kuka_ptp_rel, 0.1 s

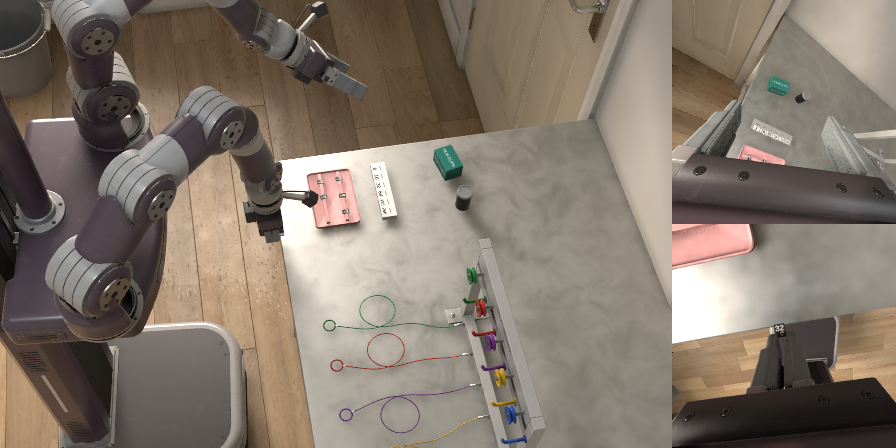R joints -47 54 22 90 -7 13 -132, 336 98 24, 4 0 -100, 10 -99 0, 9. L joints 23 2 48 104 -46 -30 -126, 509 294 265, 77 -6 -63, 25 -88 40, 94. Torso joints 781. Camera 382 -916 1695, 4 52 -85, 100 -7 1

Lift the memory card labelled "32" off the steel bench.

R: PTP_REL {A1 -0.09, A2 -1.16, A3 0.31, A4 0.90, A5 -0.74, A6 -0.69, A7 0.83}
R: GRIP(7.3)
L: PTP_REL {A1 -1.03, A2 1.65, A3 -3.11, A4 0.91, A5 -2.13, A6 3.44, A7 5.69}
